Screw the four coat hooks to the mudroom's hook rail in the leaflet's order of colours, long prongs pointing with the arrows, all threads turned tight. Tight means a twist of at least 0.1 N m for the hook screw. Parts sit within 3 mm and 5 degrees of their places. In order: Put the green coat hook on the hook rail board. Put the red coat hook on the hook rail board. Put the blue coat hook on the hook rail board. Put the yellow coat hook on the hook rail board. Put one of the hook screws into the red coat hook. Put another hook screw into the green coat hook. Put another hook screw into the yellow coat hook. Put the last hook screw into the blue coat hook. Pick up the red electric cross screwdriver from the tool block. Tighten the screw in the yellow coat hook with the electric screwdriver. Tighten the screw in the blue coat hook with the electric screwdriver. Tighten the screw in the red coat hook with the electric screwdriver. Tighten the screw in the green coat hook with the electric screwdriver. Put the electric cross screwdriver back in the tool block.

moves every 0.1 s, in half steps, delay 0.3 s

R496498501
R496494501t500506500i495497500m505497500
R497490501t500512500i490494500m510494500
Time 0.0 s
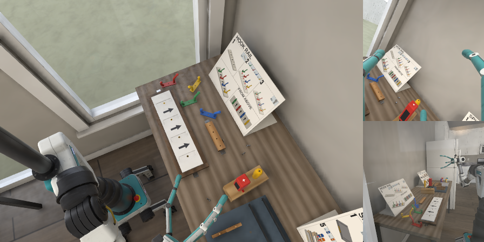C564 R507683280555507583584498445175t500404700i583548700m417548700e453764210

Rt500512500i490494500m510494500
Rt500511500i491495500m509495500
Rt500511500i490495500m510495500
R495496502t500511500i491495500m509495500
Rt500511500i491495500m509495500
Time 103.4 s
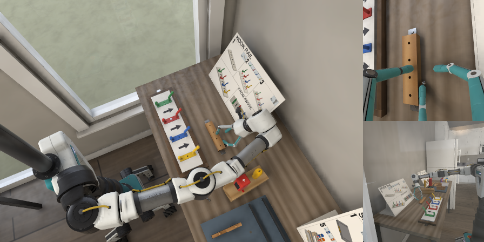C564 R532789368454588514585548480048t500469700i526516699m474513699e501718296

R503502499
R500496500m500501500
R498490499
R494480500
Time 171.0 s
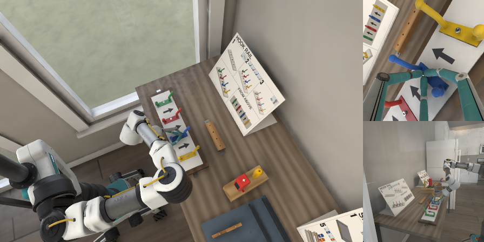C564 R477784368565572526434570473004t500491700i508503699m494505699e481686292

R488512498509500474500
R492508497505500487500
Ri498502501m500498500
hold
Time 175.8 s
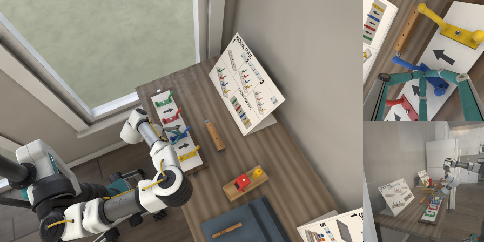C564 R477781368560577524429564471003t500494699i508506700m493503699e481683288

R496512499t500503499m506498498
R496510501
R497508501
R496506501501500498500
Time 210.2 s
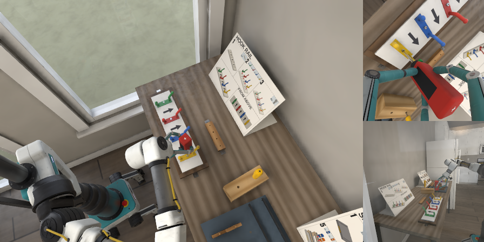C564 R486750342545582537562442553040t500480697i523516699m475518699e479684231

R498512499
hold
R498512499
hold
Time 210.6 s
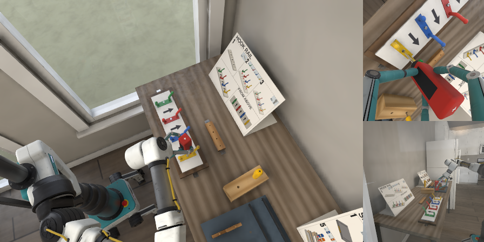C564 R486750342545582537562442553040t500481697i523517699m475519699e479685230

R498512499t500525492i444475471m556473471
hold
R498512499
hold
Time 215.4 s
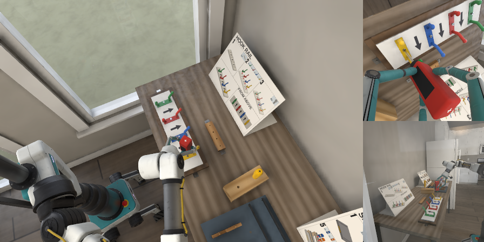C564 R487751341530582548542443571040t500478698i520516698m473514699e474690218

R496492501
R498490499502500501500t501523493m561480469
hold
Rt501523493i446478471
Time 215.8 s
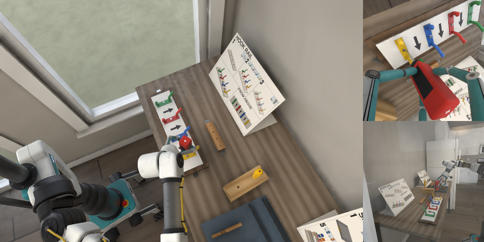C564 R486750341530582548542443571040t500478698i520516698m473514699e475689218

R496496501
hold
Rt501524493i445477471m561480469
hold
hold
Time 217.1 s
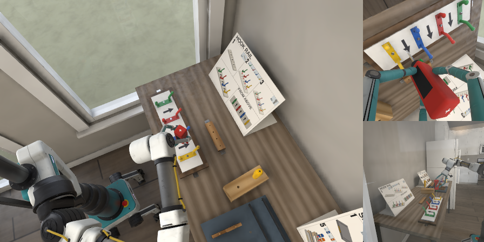C564 R481744353533583545547444569040t500478699i521515698m473514699e479683232

R487510519t501524492i446477472m561481470
hold
hold
R496496499
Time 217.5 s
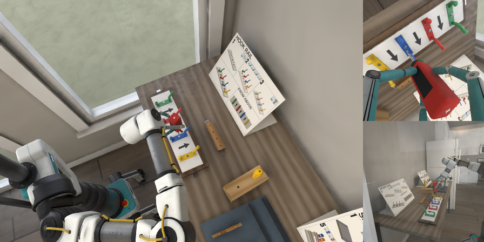C564 R476747365538583541551445566040t500478699i521515698m473514699e482677254

Rt501524492i445480472m560479469
hold
R490498503
R487500506
R487500506
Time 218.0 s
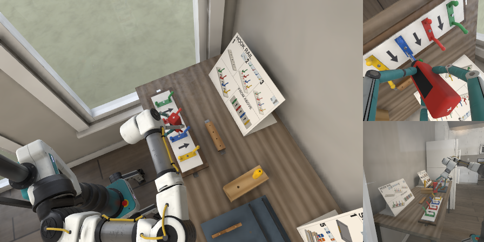C564 R476747365538583541551445566040t500478699i522514698m475516699e483677255

hold
hold
hold
R496498501
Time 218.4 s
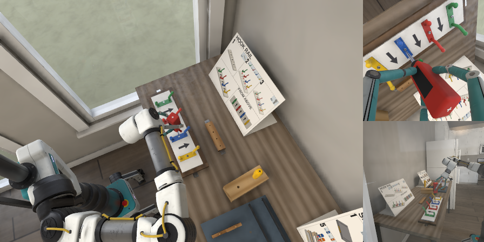C564 R475748366538583541551445566040t500478699i522514698m475516699e483677256

R496500501
R494502500t501524492i444481472m559479470
R496504499
R496506499
R497508501t501524492
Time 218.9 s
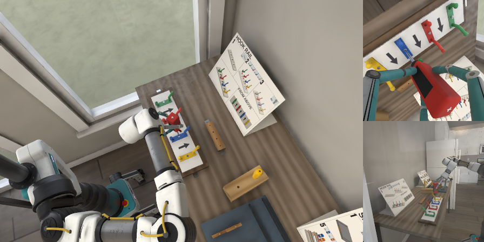C564 R474748366538583541551445566040t500478699i522514698m475516699e483677256

R497508501t501524492i444481472
R496508501t501523492
R498510499t501523492
R500512500t501522493
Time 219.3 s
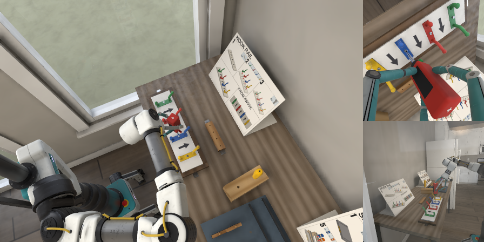C564 R474750366538583541551444566040t500478698i522515698m474516699e483678256

R502512501t501522493i444480472
R502514501t501521493
R502514501t501521493
R502514501t501520494
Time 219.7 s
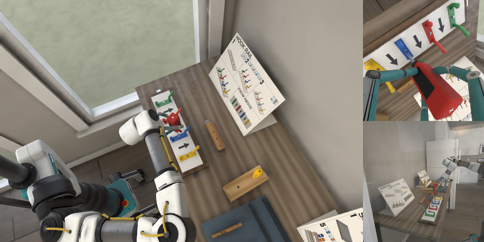C564 R474750366538583542551444565040t500480698i522516698m475518699e483679256

Rt501519494
R500512500t501519494i444478472
R500512500
hold
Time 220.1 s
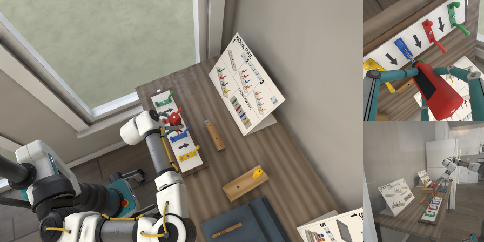C564 R475751366538582542551444565040t500481697i522518698m474519699e483679256

R498514499
hold
hold
hold
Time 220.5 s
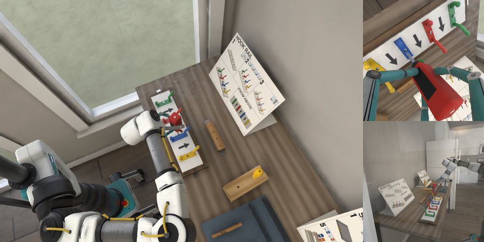C564 R475751366538583542551444565040t500481697i522518698m474519699e483679256

hold
R498514499
hold
hold
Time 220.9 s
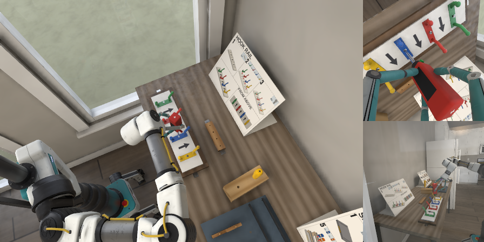C564 R475751366538583542551444565040t500481697i521518698m474519699e483679256

hold
R498514499
hold
hold
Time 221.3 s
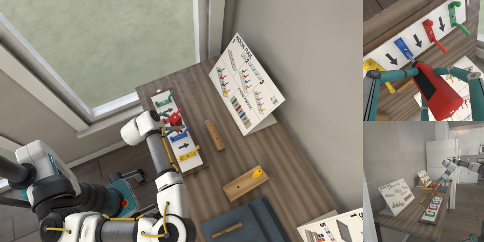C564 R475751366538582542551444565040t500481697i521519698m474519699e483680256

R497514501
hold
hold
hold
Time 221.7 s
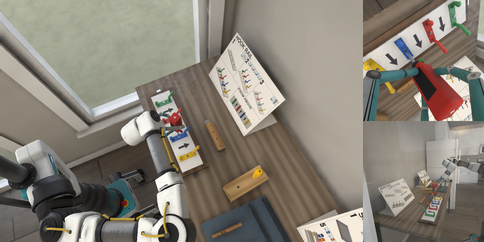C564 R475751366538582542551444565040t500481697i521519698m474519699e483680256

hold
hold
hold
hold
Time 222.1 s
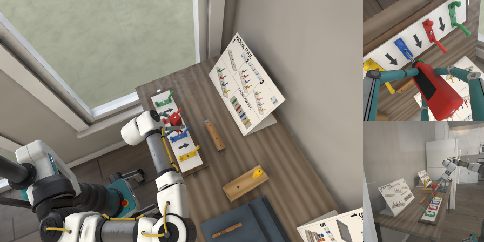C564 R475752367538583542551444565040t500481697i521519698m474519699e483680256

hold
Rt501518495i441481472m557472469
Rt501518495m557469467
R498510499
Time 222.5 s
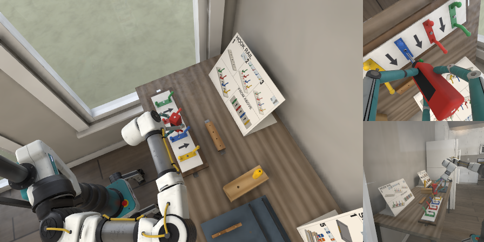C564 R475752366537583542550444566041t500481697i524516698m477522699e483680256

hold
hold
Rt501519495m556468468
hold
Rt501519494i440483472m557467467
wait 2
R501504498498502499500
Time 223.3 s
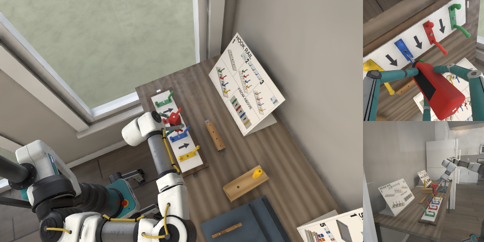C564 R475752367536583542550444566041t500481697i525516698m477523699e484680255

R501498498498498499500
R503494499499492497500t501520494m556466467
R503494497499488497500
R503494497501482498500t501520493m557467466
R504494495501478498500t501521493
R504494495501476498500
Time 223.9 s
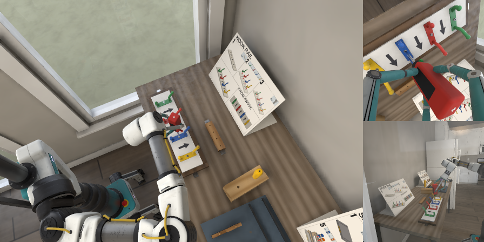C564 R475752366535583543548445568040t500481698i524515698m477521699e483681254

R503494497501474498500t501522493i441481472m558473468
R503494499501478498500t501522493i442480471m558475469
R500494500503482499500
R497496501502488501500t501522493i444479472m560478469
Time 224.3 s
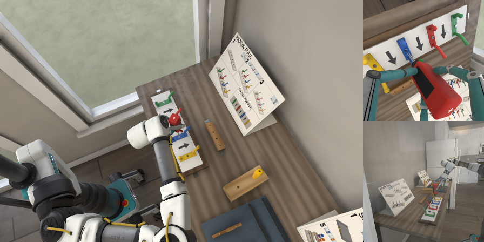C564 R476751366529583547538445574040t500479698i522516698m474516699e483683249

hold
R497496501
R497494501
R496492501t501522493m561479469
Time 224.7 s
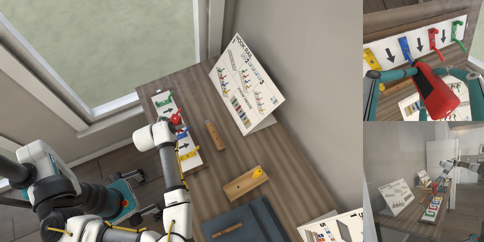C564 R476751366524583550529445578040t500479698i520517698m473514699e483685244

hold
R496492501t501522493i445479472
R497490501
hold
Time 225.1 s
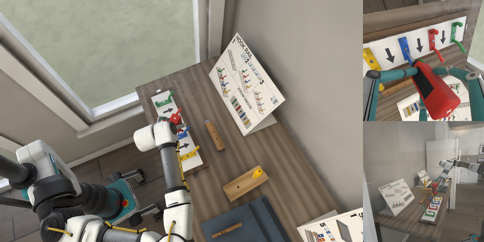C564 R476751366523583550528445578039t500479698i520517698m473515699e483685244

hold
hold
hold
hold
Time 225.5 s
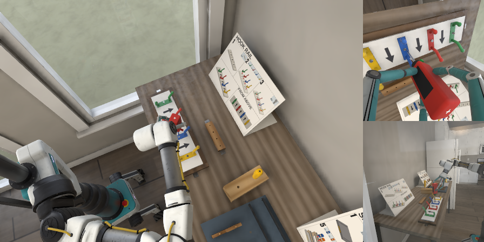C564 R476750366523583551528445578039t500479698i520517698m473515699e483685244

R496498499t501522493i446478472m561480469
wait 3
R491478514500502500500
R482462532500506500500e502472537
R467460567500512500500e502460584
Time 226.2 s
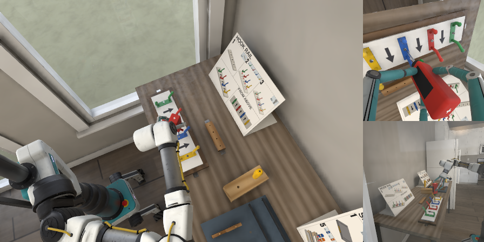C564 R476750366523583551528445578039t500479698i521516698m473515699e483685244

R454474592500516500500e500460617
R449490605500518500500e498470631
R452500599500518500500e493480621
R464510572502514501500e492492586
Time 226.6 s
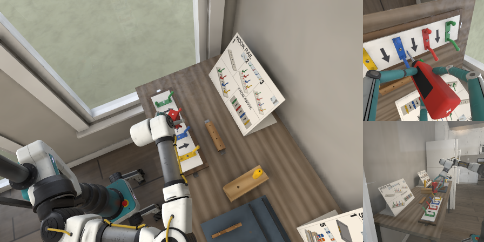C564 R473745373525583549532445577039t500479698i521516698m473515699e483679257

R476514542
R489510517
hold
hold
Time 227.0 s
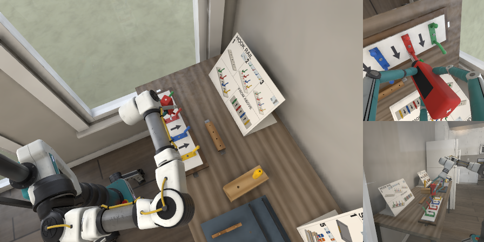C564 R466746389529584546540445573039t500479698i521516698m474515699e482676275

hold
hold
R495500502
R495504502
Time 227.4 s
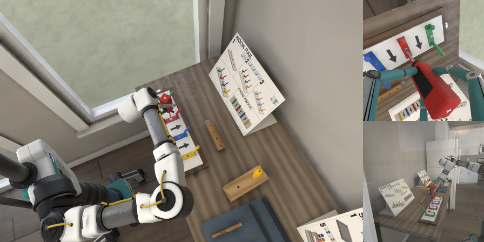C564 R465747390529583547541445573039t500479698i521516698m474515699e482676276

R497508503
R497506501
R496508501
R496508501
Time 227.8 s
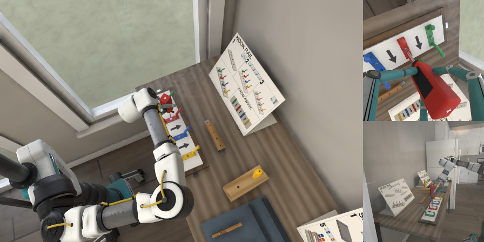C564 R465748390529583547540445573039t500479698i521516698m474515699e482677277

R496510501
R497508501
R497510501i446479474
R497512503
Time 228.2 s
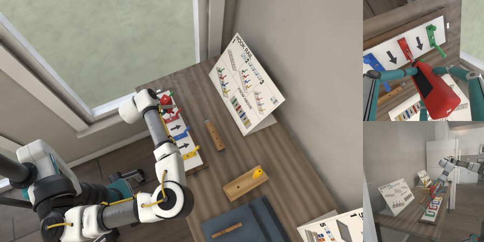C564 R465750390529583547540445573039t500479698i521516698m474516699e482677277

R496514505
R496514505
R498514506i444479473
R498514506
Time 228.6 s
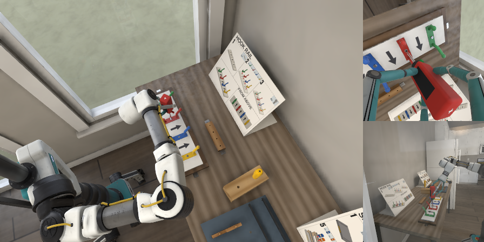C564 R465750391529583548540444572040t500480698i522517698m475518699e482678277

hold
hold
R497514501
Rt500518494
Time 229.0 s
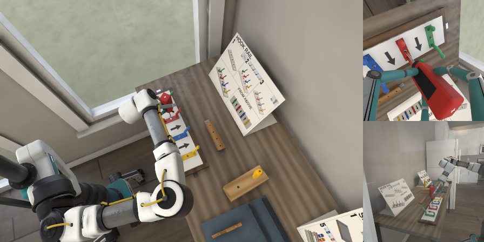C564 R465751392529583548540444572040t500481697i522518699m475519699e482678278

hold
hold
hold
hold
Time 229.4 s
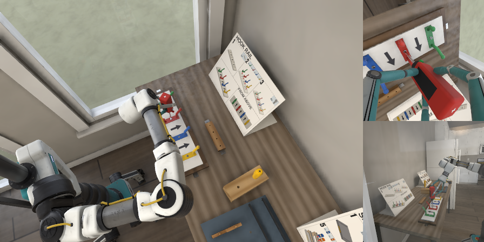C564 R465751392529583548540444572040t500482697i522518699m475519699e482678278

R497514501
hold
hold
hold
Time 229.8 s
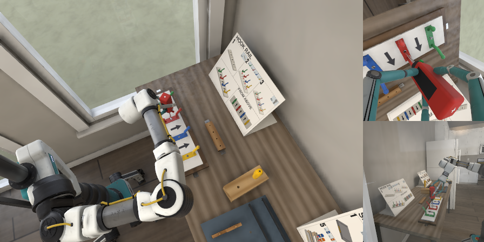C564 R465751392529583548540444572040t500481697i522517699m475519699e482678278

R500514500
Ri443479472
hold
hold
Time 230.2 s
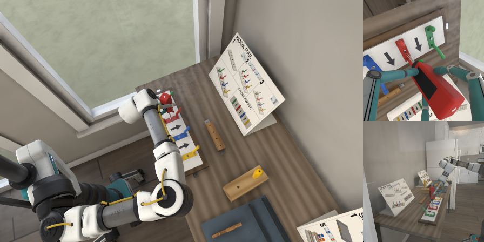C564 R465751392529583548540444572040t500482697i522518699m475520699e482679279

R498514499
hold
hold
hold
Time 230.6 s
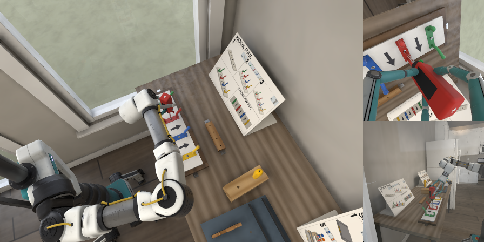C564 R465752392529583548540444572040t500482697i522518699m475520699e482679278

hold
hold
Rt501517495i440482471m557469468
Rt501517495m556466467
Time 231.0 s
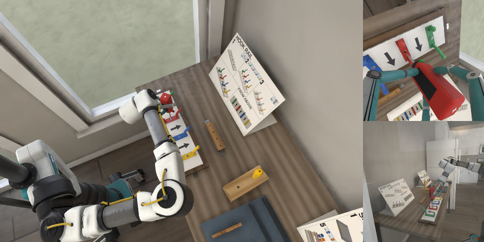C564 R465752392529583548540444573041t500482697i525516698m478524699e482679278

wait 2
R500504500499502497500
R501500498499498497500t501518495i439483472m555465468
R503496497499488497500
R503496497499480497500t501519494i439484471m556465467
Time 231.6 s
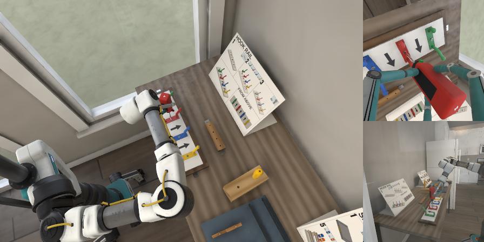C564 R465752392528583548539444573041t500482697i526515698m479524699e482679278

R506496496499472497500
R506496496501470498500
R505496498501470498500t501520494i440482471m556471469
R503496499501472498500t501521494i440480470m557474470
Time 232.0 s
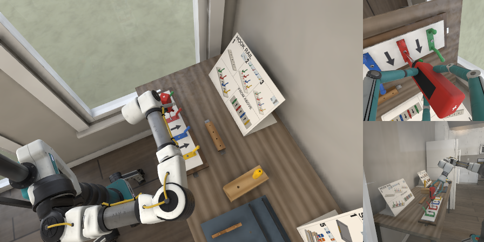C564 R465752392524583550533445576040t500481698i525515698m477520699e483680275

R500498500500476500500
R500498500502480501500t501521493i443480471m559477470
R500496500502488501500
hold
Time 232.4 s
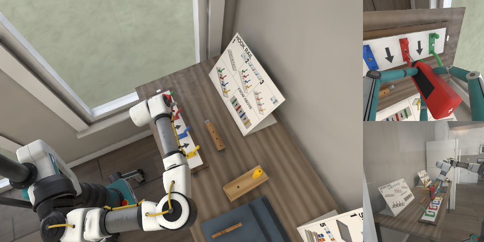C564 R466751391515584553518445582039t500480698i521516698m474516699e484684270

hold
R495494502
Rt501521493i443480471m560478469
R497492503
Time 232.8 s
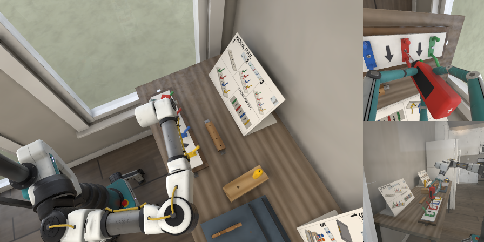C564 R466751391510584554511445583039t500479698i521516698m474516699e485686267

R497490501
R497490501
hold
R496494499t501520493i444480471m560479469
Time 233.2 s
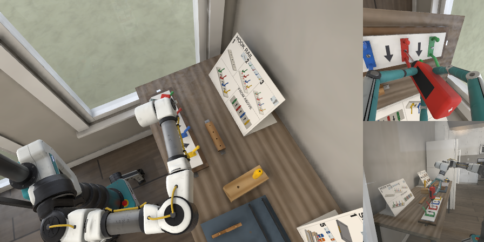C564 R466750391510584554511445583039t500479698i521516698m474516699e485686268

Rt501520493
Rt501520493
Rt501520493
R497494503t501520493
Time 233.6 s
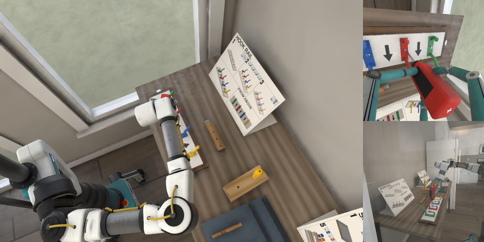C564 R466750391510583554511445583039t500479698i522515698m474516699e485685267

R490478516500506500500t501520493
R480462533498514499500
R464462566498528499500e478454590
R450474592498540499500i443480471e465446628
R445490606500546500500t501520494e452452646
